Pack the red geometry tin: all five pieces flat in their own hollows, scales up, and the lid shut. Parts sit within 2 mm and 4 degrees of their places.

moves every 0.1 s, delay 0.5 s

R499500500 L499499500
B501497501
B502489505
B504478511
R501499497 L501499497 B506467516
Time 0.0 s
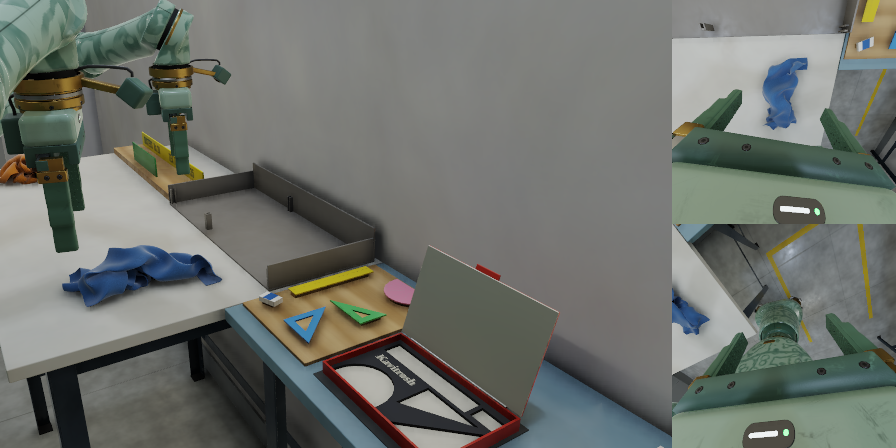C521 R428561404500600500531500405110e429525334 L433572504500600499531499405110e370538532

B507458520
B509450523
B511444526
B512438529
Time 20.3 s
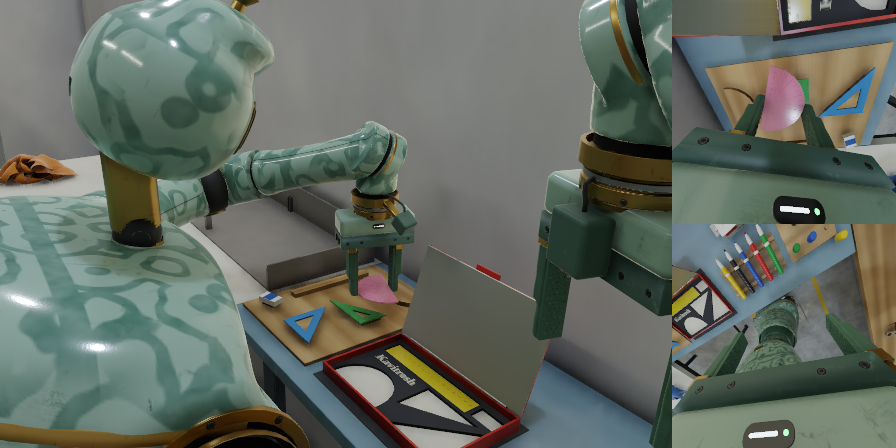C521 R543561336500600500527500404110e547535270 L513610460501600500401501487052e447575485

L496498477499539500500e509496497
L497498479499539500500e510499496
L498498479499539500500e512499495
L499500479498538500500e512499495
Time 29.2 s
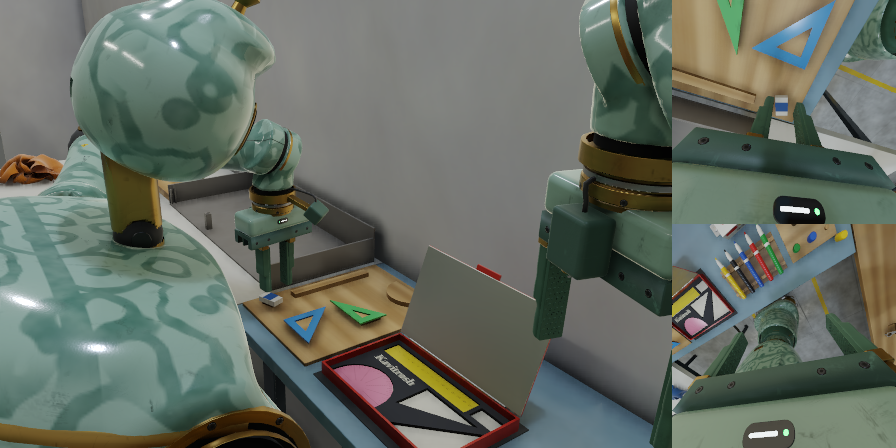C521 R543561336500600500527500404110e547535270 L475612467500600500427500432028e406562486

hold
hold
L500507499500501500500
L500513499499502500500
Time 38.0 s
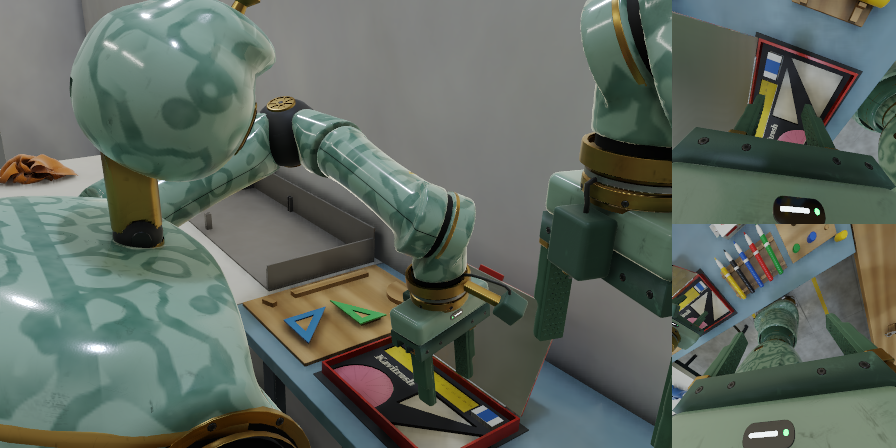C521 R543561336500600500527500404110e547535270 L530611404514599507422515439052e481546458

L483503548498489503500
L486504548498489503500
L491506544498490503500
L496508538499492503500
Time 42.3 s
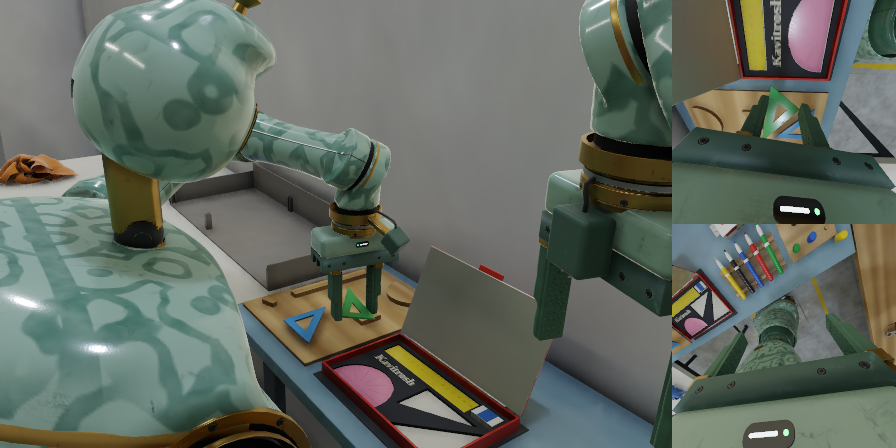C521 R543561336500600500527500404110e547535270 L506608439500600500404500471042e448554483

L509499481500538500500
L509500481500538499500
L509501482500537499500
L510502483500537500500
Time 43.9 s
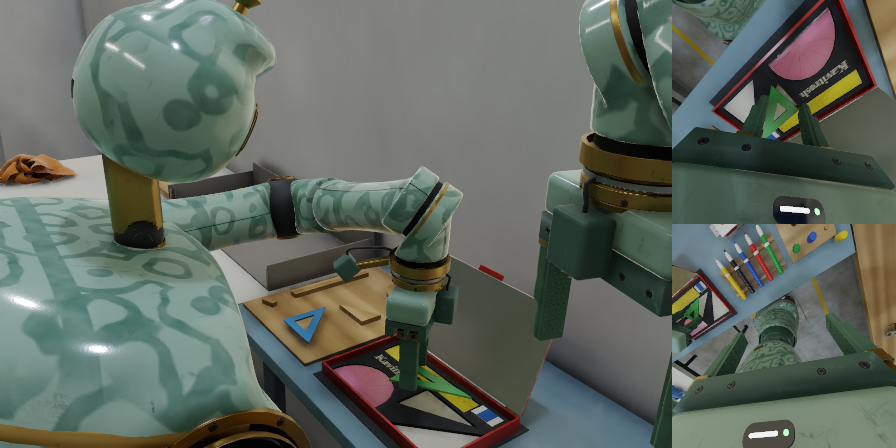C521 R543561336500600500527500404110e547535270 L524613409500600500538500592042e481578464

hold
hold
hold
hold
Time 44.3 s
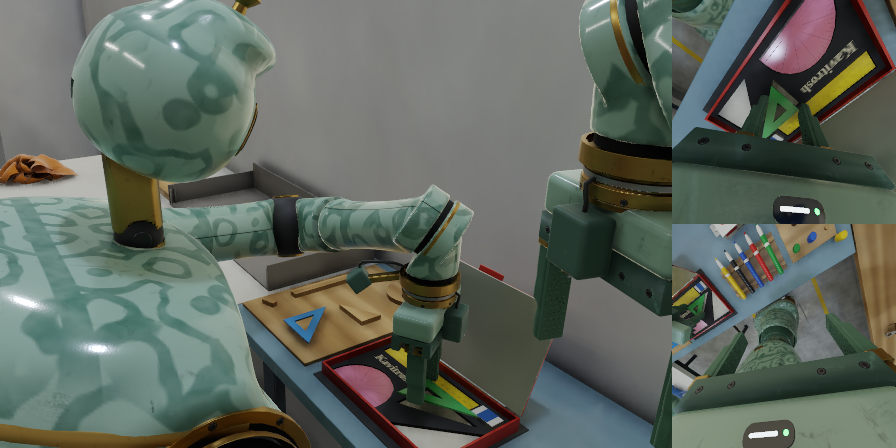C521 R543561336500600500527500404110e547535270 L526617409500600500546500589042e481583462

L499499500
hold
hold
L500503500
L500507501499500500500
L499507501
L499505500
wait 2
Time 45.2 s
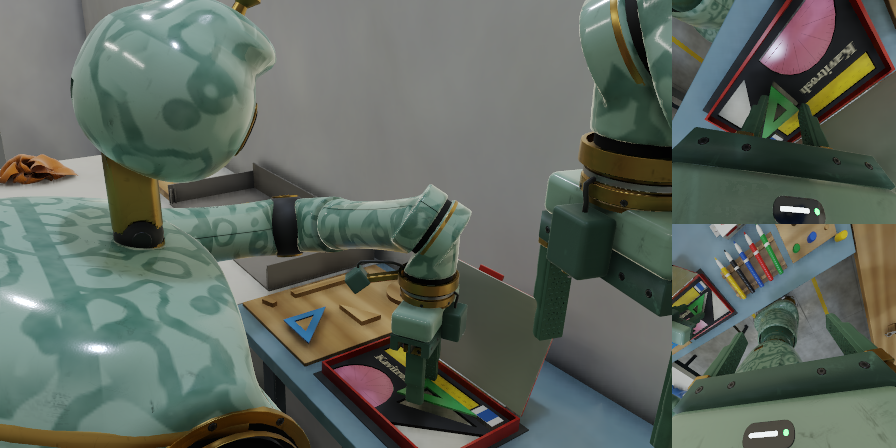C521 R543561336500600500527500404110e547535270 L526617409501600500546500589042e481583462

L500500500
hold
hold
hold
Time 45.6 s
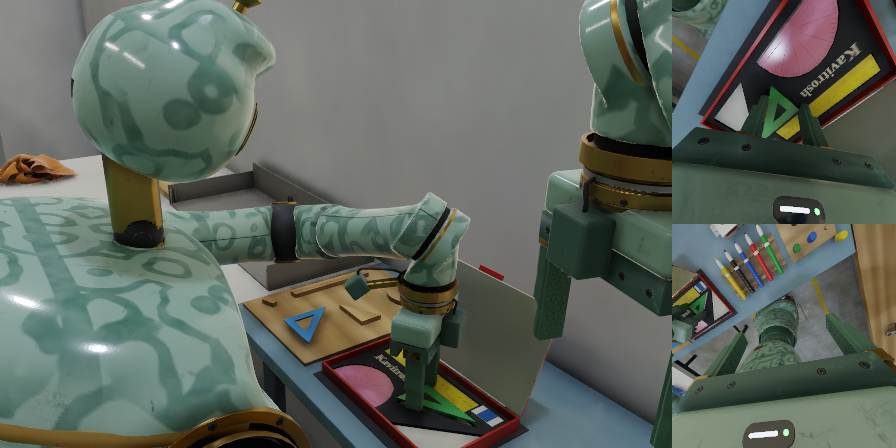C521 R543561336500600500527500404110e547535270 L526620410500600499546501589042e480586462

hold
L499499500500500500515
L499499500500500500506
hold
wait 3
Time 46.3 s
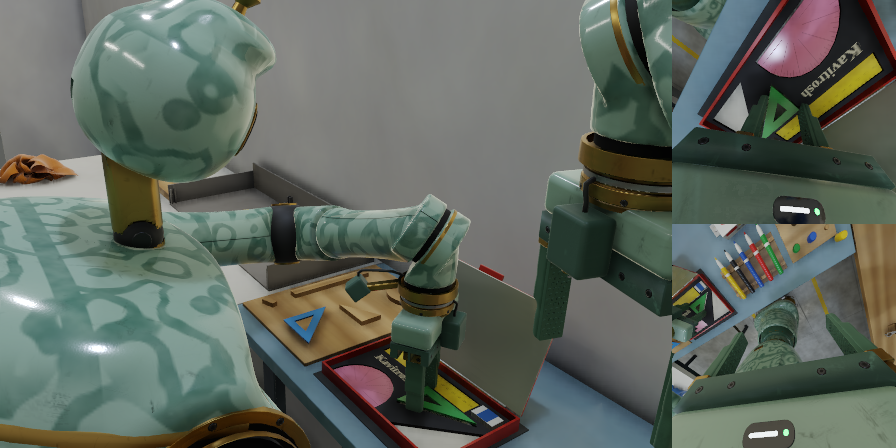C521 R543561336500600500527500404110e547535270 L526620410500600499546501589042e480586462

hold
L500491500
L499483501500499500500
L493481508500490500500
L486485516500480500468
L480489523500472500500
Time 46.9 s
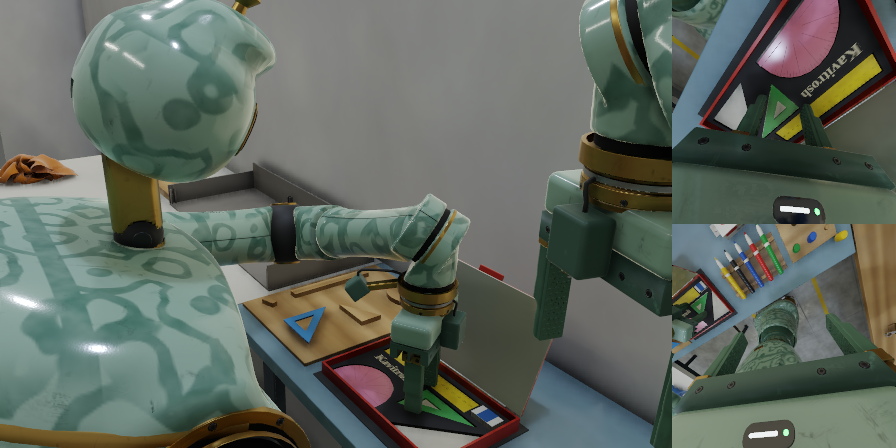C521 R543561336500600500527500404110e547535270 L526620410500600499546501589048e480586462

L477492527500466501500e473484524
L476495528500464501500
L475497528500464500500
L476497528500464500500
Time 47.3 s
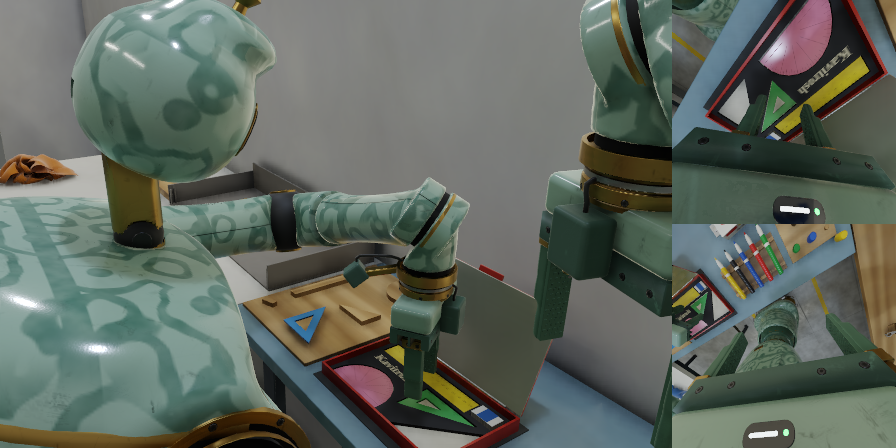C521 R543561335500600500527500404110e547535270 L525615411501600499540501592048e480580464

L476498529500464501500
L476500529500464501500
L475501529500464500500
L475501528500465500500
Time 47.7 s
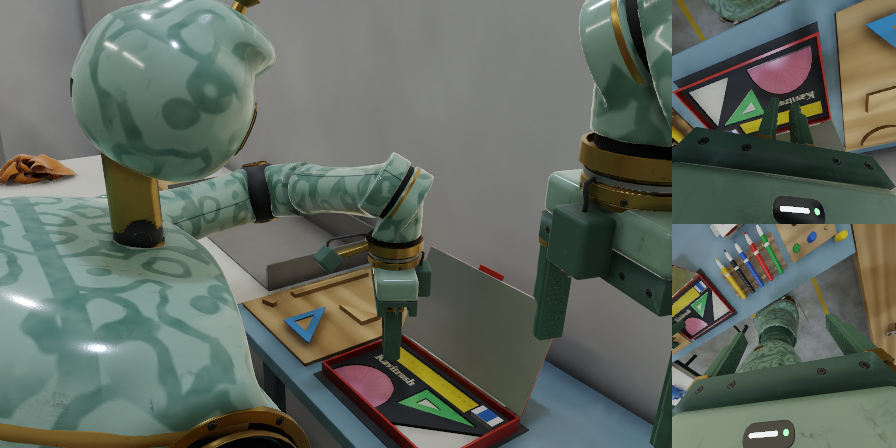C521 R543561336500600500527500404110e547535270 L515611422500600499493501600016e468573475

L476502528500465501500
L479504525500469501500
L482506521500473500500
L487507516501481500500
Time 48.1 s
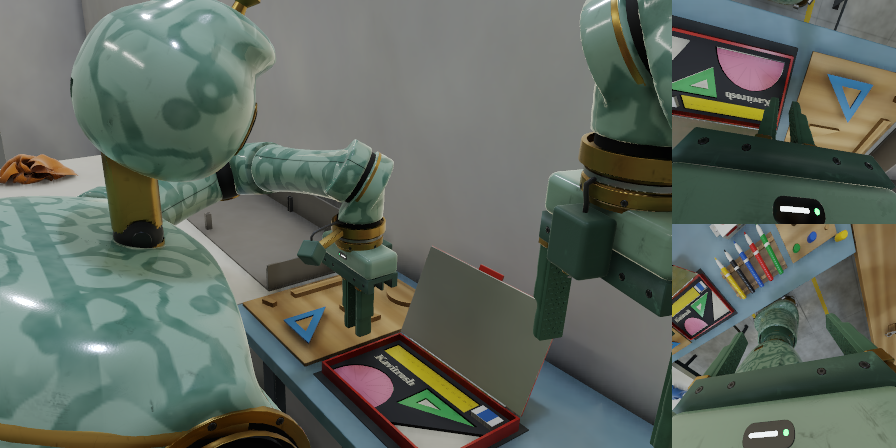C521 R543561336500600500527500404110e547535270 L505611435501600500441501581016e452567483

L491507510501488501500
L496504504500494501500
hold
hold
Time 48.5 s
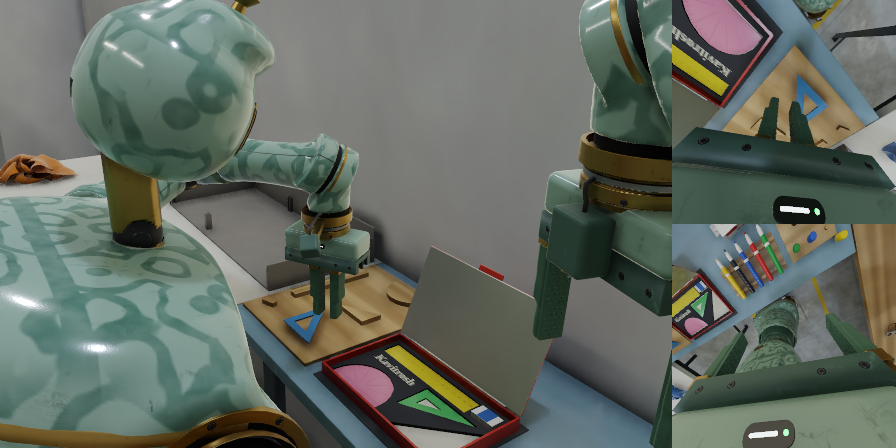C521 R543561336500600500527500404110e547535270 L495612447500600499409501541016e435565488

hold
hold
L499503501500501499500
L498507501
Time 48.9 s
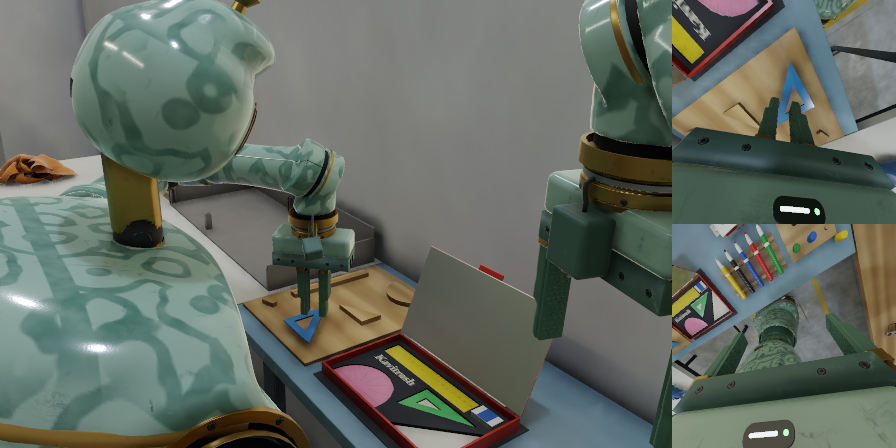C521 R543561336500600500527500404110e547535270 L491615452500600500402500521016e429566488

L498508500
L499508499
L500507500
L500505500
L500503500
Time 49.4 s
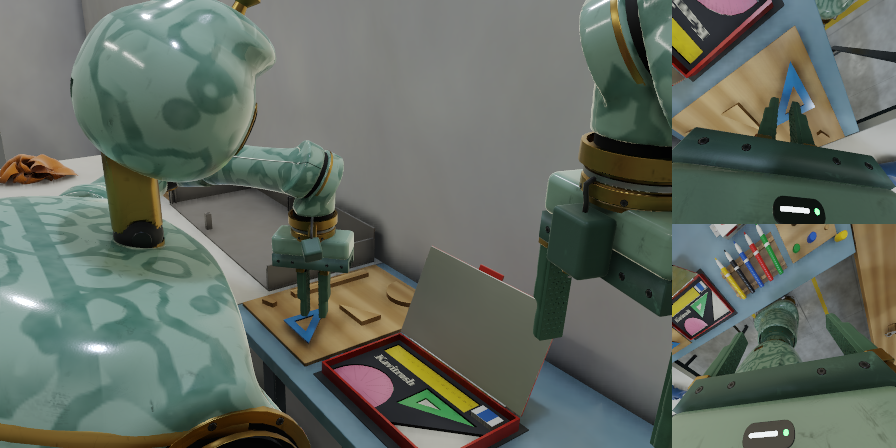C521 R543561336500600500527500404110e547535270 L491616452500600500402501522016e429567488

hold
hold
L499499499500500500493
hold
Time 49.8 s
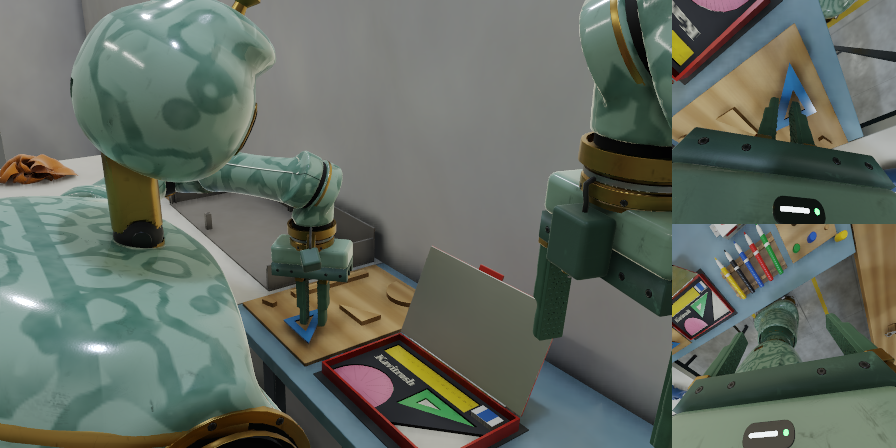C521 R543561336500600500527500404110e547535270 L491619452500600500402501522016e428569488

L500500500
hold
hold
L500500500500500500497
hold
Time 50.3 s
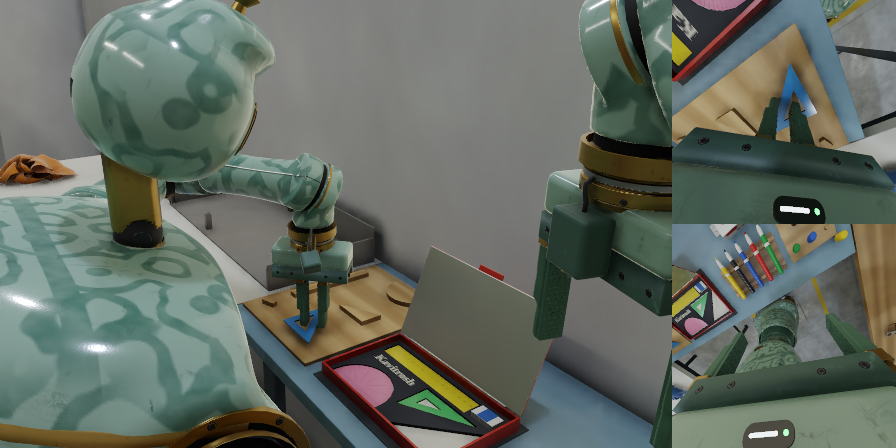C521 R543561336500600500527500404110e547535270 L491620452500600500402500522014e428569488

hold
L499494500
L500488498500499500500
L506485489500492500500
L514486479500484500500
L521489467500475500500
L526492459500468500500
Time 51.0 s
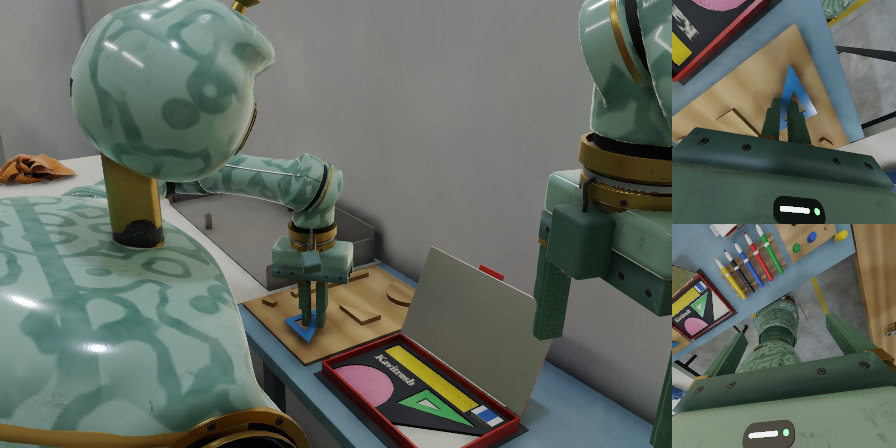C521 R543561336500600500527500404110e547535270 L491620452500600500402500522011e428569488

L528494456500466500500
L529495456500466499500
L529497455499465499500
L528498455499465499500
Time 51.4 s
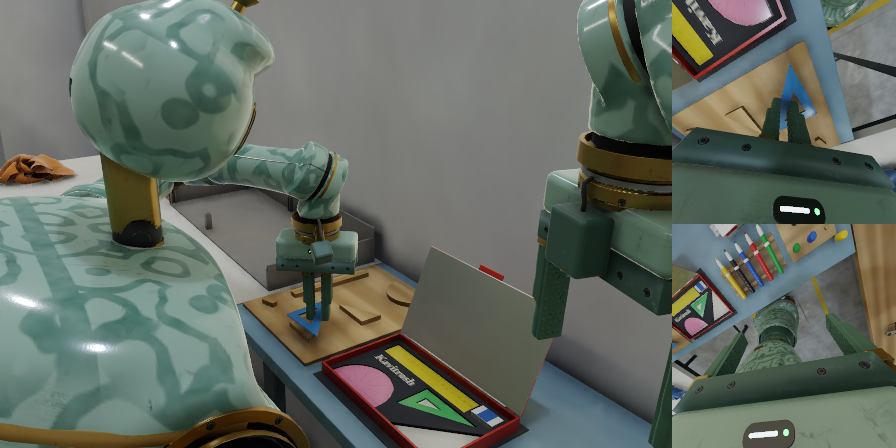C521 R543561336500600500527500404110e547535270 L494614448500600500400500510011e434565488

L528499455500465499500e543484467
L529500456500465499500
L529502456499466499500
L527505458499468499500
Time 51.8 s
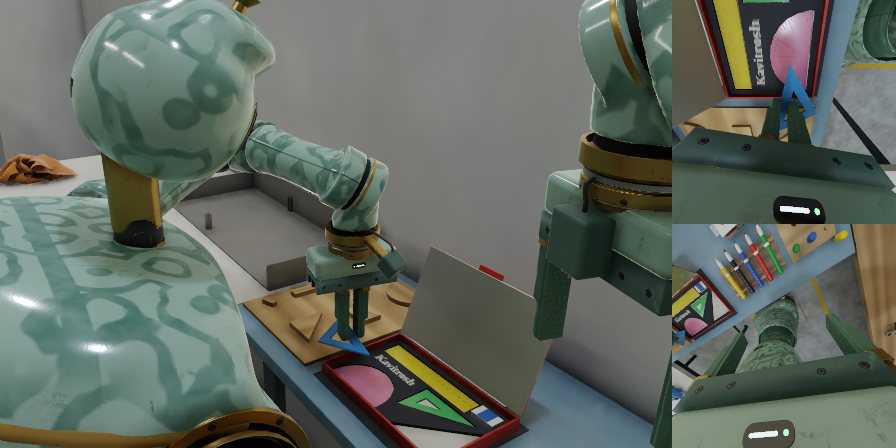C521 R543561336500600500527500404110e547535270 L506612429500600501408500461011e455555480

L521507467500475499500
L514509478500482499500
L507510489499491499500
L503508496
